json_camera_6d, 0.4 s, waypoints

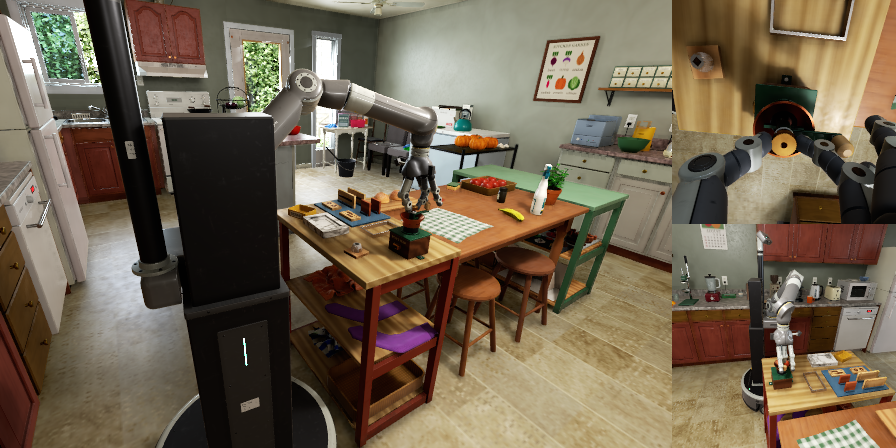R 274 -67 1176, -2 92 38, 81 -21 55, 24, tips 0 -25 175, 30 100 174, 0 22 178, -30 105 172. Base. Camera 1362, 3 -92 -38
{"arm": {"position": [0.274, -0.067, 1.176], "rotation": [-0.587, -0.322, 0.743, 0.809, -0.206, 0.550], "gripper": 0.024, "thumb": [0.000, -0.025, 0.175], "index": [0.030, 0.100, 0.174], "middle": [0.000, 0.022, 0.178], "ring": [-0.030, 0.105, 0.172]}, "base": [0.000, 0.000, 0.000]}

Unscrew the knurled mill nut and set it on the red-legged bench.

{"arm": {"position": [0.274, -0.067, 1.176], "rotation": [-0.996, -0.055, 0.067, 0.083, -0.379, 0.922], "gripper": 0.009, "thumb": [0.000, -0.012, 0.171], "index": [0.030, 0.095, 0.176], "middle": [0.000, 0.001, 0.169], "ring": [-0.030, 0.109, 0.170]}, "base": [0.000, 0.000, 0.000]}
